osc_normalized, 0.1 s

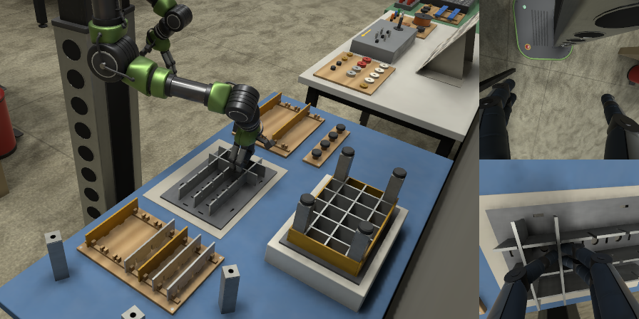R 430 -132 45, -5 -12 -99, -19 -97 12, 2, tips 0 -9 145, 12 10 147, -12 10 147. L -49 223 78, -10 0 -99, -99 5 10, 126, tips 0 75 145, 12 -74 147, -12 -74 147. Base. Camera 727 -1098 822, -24 77 -60, 93 36 9

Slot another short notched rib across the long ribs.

[0.000, 0.000, 0.032, 0.000, 0.000, 0.000, 0.86, 0.000, -0.017, 0.001, 0.000, 0.015, 0.001, 0.000, 0.015, 0.001, 0.000, 0.000, 0.000, 0.000, 0.000, 0.000, -1.00, 0.000, 0.000, 0.000, 0.000, 0.000, 0.000, 0.000, 0.000, 0.000, 0.000, 0.000, 0.000]
